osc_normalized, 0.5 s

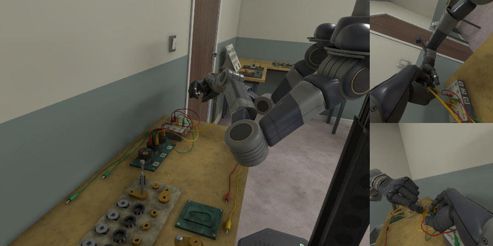R 533 -95 1002, -34 82 -45, 71 54 46, 8, tips 15 30 124, 15 63 125, 7 44 70, -10 41 63, -22 39 57. L 505 -68 1012, 59 -21 -78, -13 93 -34, 0, tips 15 -38 124, 16 -57 125, 7 -45 64, -10 -42 57, -22 -41 52. Base. Camera 268 914 1333, 28 -87 -40, -94 -33 6

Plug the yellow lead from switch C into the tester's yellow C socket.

[0.168, -0.300, 0.017, -0.266, -0.375, 0.009, 0.82, 0.000, 0.000, 0.000, 0.000, 0.000, 0.000, -0.004, -0.001, 0.015, 0.000, -0.007, 0.012, 0.004, -0.001, 0.014, 0.208, -0.105, -0.029, 0.029, 0.230, 0.103, 1.00, 0.000, 0.000, 0.000, 0.000, 0.000, 0.000, 0.000, 0.000, 0.000, 0.000, 0.000, 0.000, 0.000, 0.000, 0.000, 0.000, 0.000, 0.000]
